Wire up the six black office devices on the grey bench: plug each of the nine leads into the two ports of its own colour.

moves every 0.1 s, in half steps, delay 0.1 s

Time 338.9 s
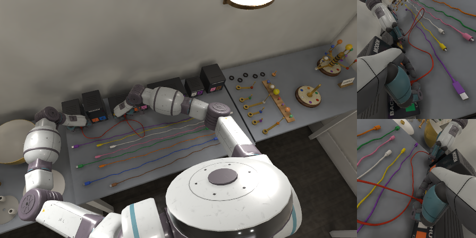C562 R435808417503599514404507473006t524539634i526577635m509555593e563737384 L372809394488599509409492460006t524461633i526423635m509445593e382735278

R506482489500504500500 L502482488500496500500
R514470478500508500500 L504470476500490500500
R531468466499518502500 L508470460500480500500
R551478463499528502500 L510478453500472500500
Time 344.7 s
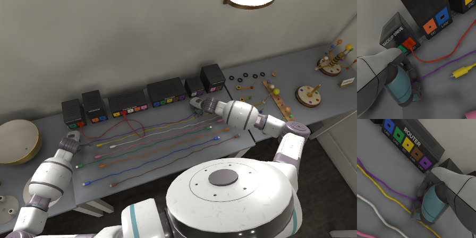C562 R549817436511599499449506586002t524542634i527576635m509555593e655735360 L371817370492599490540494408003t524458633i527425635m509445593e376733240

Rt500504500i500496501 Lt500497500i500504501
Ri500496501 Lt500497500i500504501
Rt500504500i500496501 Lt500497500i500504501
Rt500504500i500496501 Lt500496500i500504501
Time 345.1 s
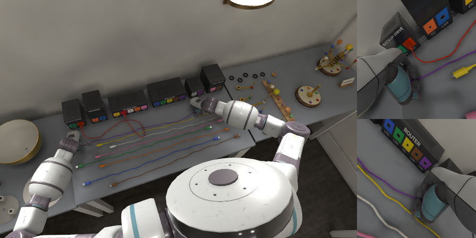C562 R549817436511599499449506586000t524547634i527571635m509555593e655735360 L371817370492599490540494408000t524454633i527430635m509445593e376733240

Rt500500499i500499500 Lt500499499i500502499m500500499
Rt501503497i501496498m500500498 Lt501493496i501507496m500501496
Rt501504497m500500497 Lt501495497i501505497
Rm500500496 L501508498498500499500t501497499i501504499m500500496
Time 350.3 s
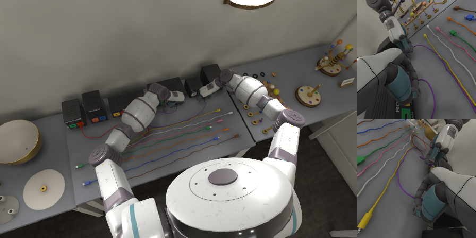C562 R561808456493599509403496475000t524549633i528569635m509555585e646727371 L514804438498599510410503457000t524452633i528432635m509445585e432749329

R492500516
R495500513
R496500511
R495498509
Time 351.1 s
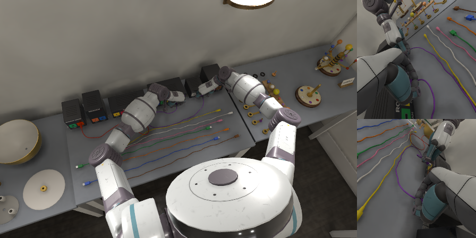C562 R559808460493599509403496475000t525548633i528569635m509555586e642728374 L514804438498599510410503457000t524452633i528432635m509445585e432749329

Rm500500501
R498498506502498501500
R493498513504496501500m500500501
R491498518504496501500
R492498523504498501500
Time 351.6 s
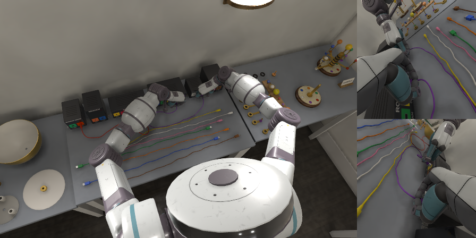C562 R559808460493599510404496473000t526548633i528569635m509555587e642728374 L514804438498599510410503457000t524452633i528432635m509445585e432749329

R492498523t498505498i500495498
hold
R495498513500500500500
Rt498506497i501494497m500500498
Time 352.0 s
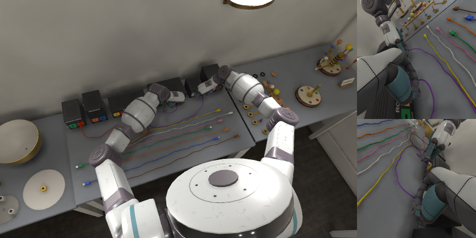C562 R558808462492599511404496472000t527548633i527569635m509555587e640729375 L514803438498599510410503457000t524452633i528432636m509445585e432749329

hold
Rt499508497i502493496m500500498
hold
Ri501492496m500500498 L499506504
Rt498509496i501491496 L498508506
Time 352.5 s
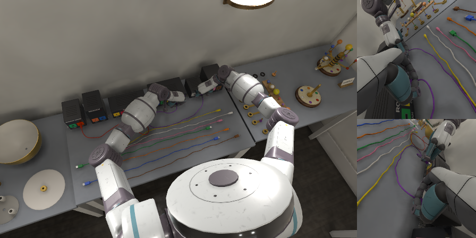C562 R558808462492599511404496472000t528549633i528569635m509555585e640729375 L514803438498599510410503457000t524452633i528432635m509445585e432749329

hold
Rt498510495i501490495m500500499
hold
Rt498511495i501489494m500500498
R498498506
R501498496t499512494i502488493m500501498
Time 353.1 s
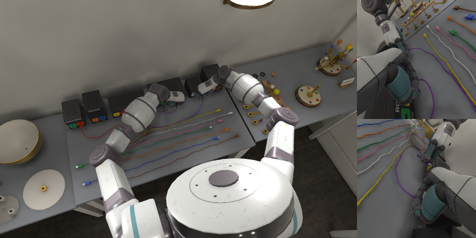C562 R558808462492599511404496472000t527549633i527569636m509555583e640729375 L514804438498599510410503457000t524452633i528432635m509445585e433749329

R502498494 L499502502
Rt500513493i503487492m500501498
hold
hold
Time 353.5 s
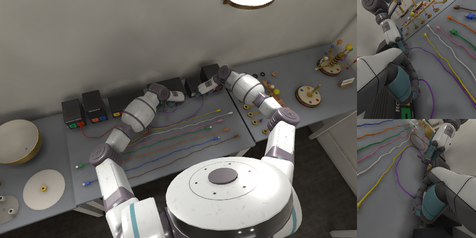C562 R559808461492599511404495472000t525549633i527569636m509556580e641728374 L514804439498599510410503457000t524452633i528432635m509445585e433749329

Rt501514492i501487492m500500499
hold
hold
R500498500t502513493i502487493 L501496498
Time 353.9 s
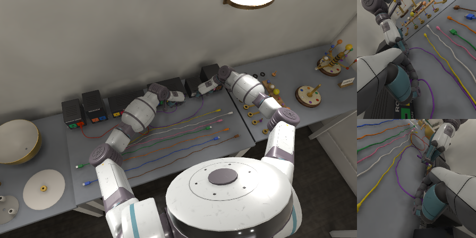C562 R559808461492599511404495473000t524549633i528568636m509556579e641728374 L514804439498599510410503457000t524452633i528432635m509445585e433749329

L501494496
Rt502510494i502490494
Rt501507497i501493497m500500499
hold
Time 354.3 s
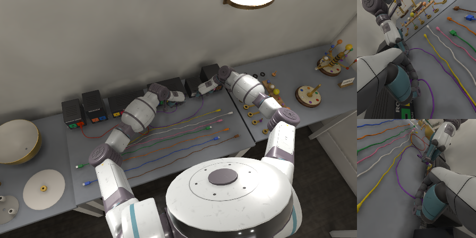C562 R559808461492599511404495473000t524549634i527568636m509556578e641728374 L514804438498599510410503457000t524452633i528432636m509445585e432749329

hold
Rt501504497i501496497m500499503
Rt500498498i500502498m500498508
Rt500492500i499507499m500499509
Rt500491501i499508500m500498510 L500500500
Rt500492501m500501508
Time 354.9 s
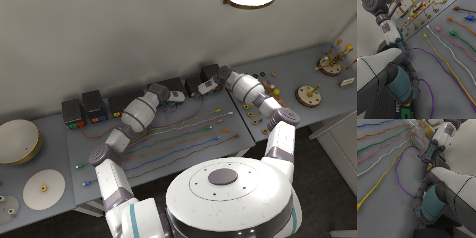C562 R559808461492599511404495473000t524547633i527571635m509554585e641728374 L514804438498599510410503457000t524452633i528432635m509445585e432749329

Rt500497500
Rm500501503
hold
Ri500499500
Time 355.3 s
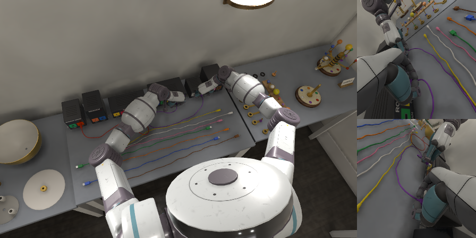C562 R559808461492599511404495472005t524540633i526576636m509554593e641728374 L514804438498599510410503457000t524452633i528432635m509445585e432749329

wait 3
R503490492
R507478486e524482494 L502500501
R524472479 L515500505
R544474473 L534500512e523492519
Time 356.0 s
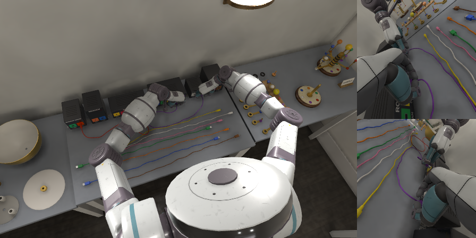C562 R560805459492599511404496472005t524540633i526576636m509554593e644727373 L514804438498599510410503457000t524452633i528432635m509445585e432749329

R558484474 L553508519
R561490479 L562514524
R550498486 L551526518
R536500489 L532528511
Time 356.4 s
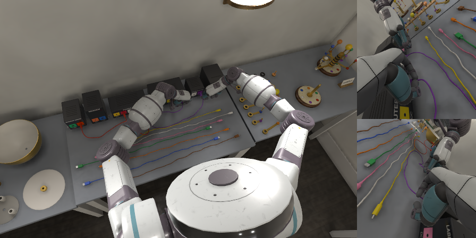C562 R571801454492599512404496473005t524540633i526576636m509554593e653723368 L525806442498599510410503458000t524452633i528432636m509445585e440748334

R518498496 L513520505
hold
hold
R500500500
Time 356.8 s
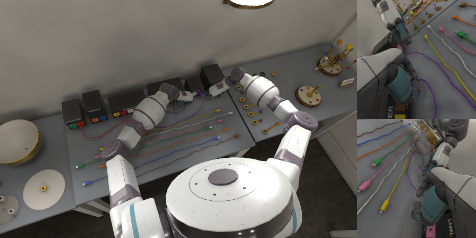C562 R574801453492599512404496472005t524540633i526576636m509554593e657722366 L528809443498599510410503457000t524452633i528432636m509445585e445749335

hold
hold
L498500506502500494500
L493500513501500490500
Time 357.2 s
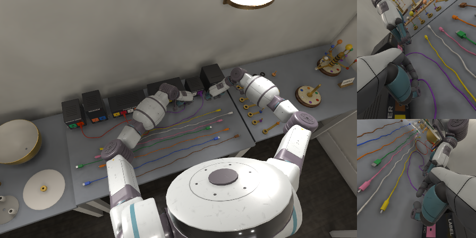C562 R575801453492599511404496472005t524540633i526576636m509554593e656722366 L528809443498599510410503458000t524452633i528432635m509445585e445749335

L491500514501500492500
L495498513502500494500
L498498512
L496500511
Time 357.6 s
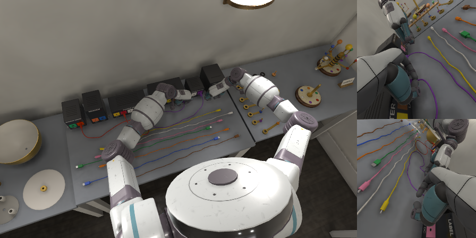C562 R574801453492599511404496472005t524540633i526576636m509554593e656722366 L527809446504599511410509458000t524452633i528432635m509445585e445750334

L495498513
L497500514
Lt500496498
hold
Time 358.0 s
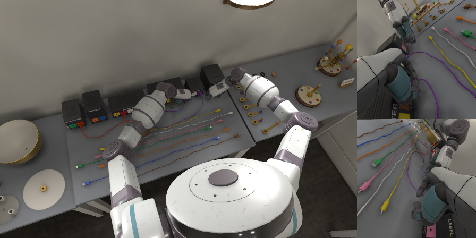C562 R575801453492599511404496472005t524540633i526576636m509554593e656722366 L527809447504599511410509458000t525453633i528432635m509445585e447749335

Lm500500501
hold
Lm500500502
hold
hold
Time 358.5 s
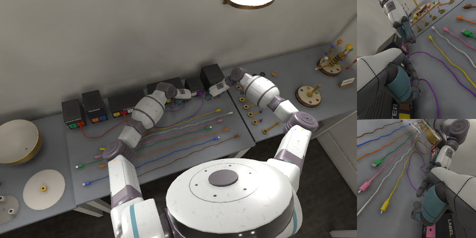C562 R575801453492599512404496472005t524540633i526576636m509554593e656722366 L527809447504599512410509458000t525453633i528432635m509445587e447749335

hold
L498500499
L500500489
L503502484
L505504480i500504498
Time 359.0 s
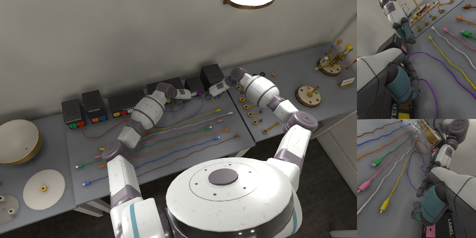C562 R574801454492599511404496472005t524540633i526576636m509554593e656722366 L527809446504599512410509458000t524452633i528432636m509445587e446750335

Lt500495498m500500498
Li501505497m500500496
Lt501494498
L500500500t501494497i501506496m500500496
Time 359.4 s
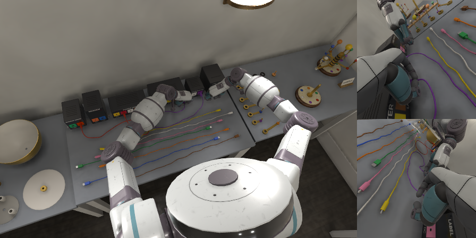C562 R574801453492599511404496472005t524540633i526576636m509554593e656722366 L527809444504599512410509458000t524452633i528432636m509445584e444751333

Lt500497499i500504498
L499500504499500496500
L497500508500502489500m500500502
L497502509500502489500
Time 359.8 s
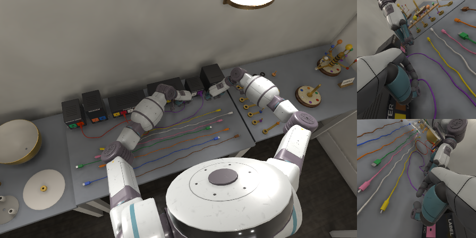C562 R574801453492599511404496472005t524540633i526576636m509554593e656722366 L527809445506599511410510458000t524452633i527432636m509445581e444751333

L499500510500500494500
L498500512
L496500511
L495500513
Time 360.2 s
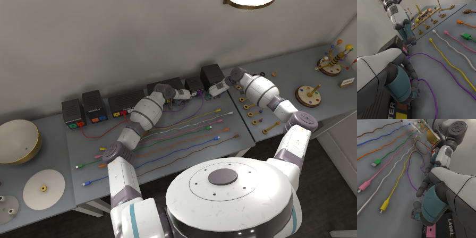C562 R574801453492599511404496472005t524540633i526576636m509554593e656722366 L527809447510599511410514458000t524452633i527432636m509445584e446752333

L495498515m500500501
L495498515t500496498m500500502
hold
Lm500500502
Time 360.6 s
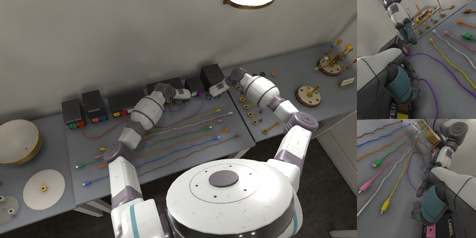C562 R575801453492599512404496472005t524540633i526576636m509554593e657722366 L527809447510599511410514458000t525453633i527433636m509445585e447751334

hold
Lm500500502
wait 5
L497500503e493494502
L498500493
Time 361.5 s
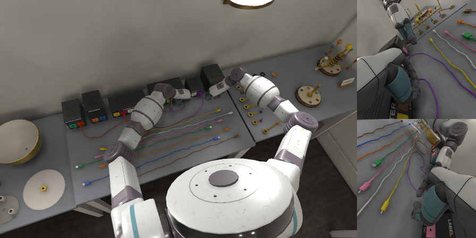C562 R575801453492599512404496472005t524540633i526576636m509554593e656722366 L527809447510599512410514458000t525453633i527433636m509445587e447751334

L500502487
L504504482
hold
L502498494m500500499
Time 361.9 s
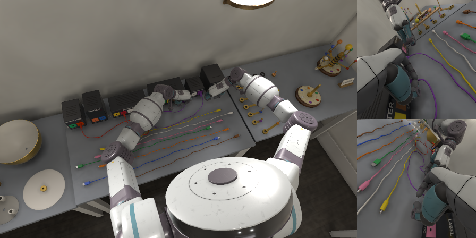C562 R574802454492599511404496472005t524540633i526576636m509554593e656722366 L527810445510599512410514458000t524452633i527432636m509445587e445752333

hold
Lm500500498
hold
hold
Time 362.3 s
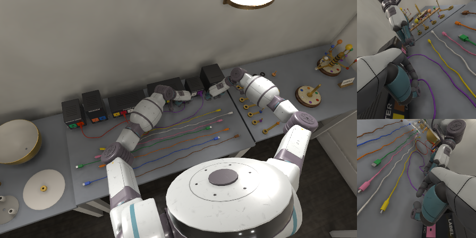C562 R575801453492599511404496472005t524540633i526576636m509554593e656722366 L528809445510599511410514458000t524452633i527432636m509445586e444752332

L496498505499500496500
L492498510500500494500
L491500514
L493500514
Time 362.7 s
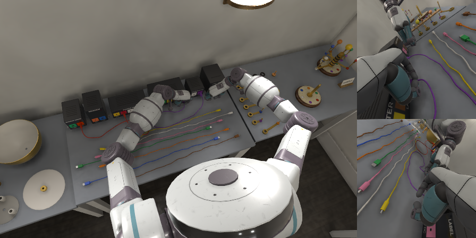C562 R575801453492599511404496472005t524540633i526576636m509554593e656722366 L527809445512599511411516458000t524452633i527432636m509445585e445752332

L497498516
L497498514
L498498512500500500500
hold
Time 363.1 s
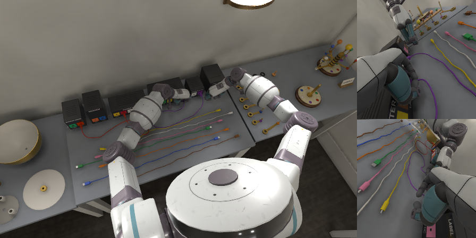C562 R575801453492599511404496472005t524540633i526576636m509554593e656722366 L527809448513599511411517458000t524452633i527432636m509445585e446751334

Lm500500501
hold
hold
L498500506504502501500m500500501
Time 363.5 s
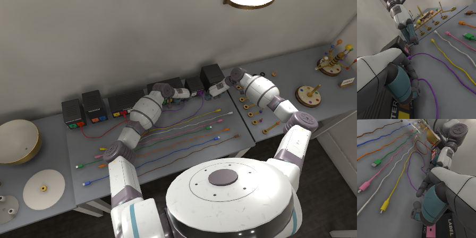C562 R574801453492599511404496472005t524540633i526576636m509554593e656722366 L526809448513599511411517458000t524452633i527432636m509445586e447751334

L499500510506502502500
L497500514508502503500
L493500519506502502500
L490500522506502502500
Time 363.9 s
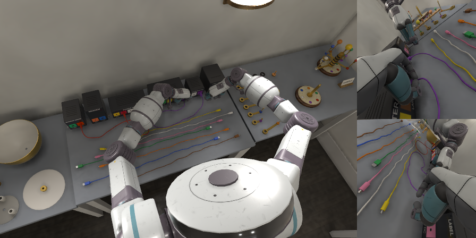C562 R575801453492599511404496472005t524540633i526576636m509554593e656722366 L527809449512598515410517461000t526453633i527432636m509445587e447751334

L488500523t499494498i501505497
L491502518
Lt499493498i501506497m500500499
hold
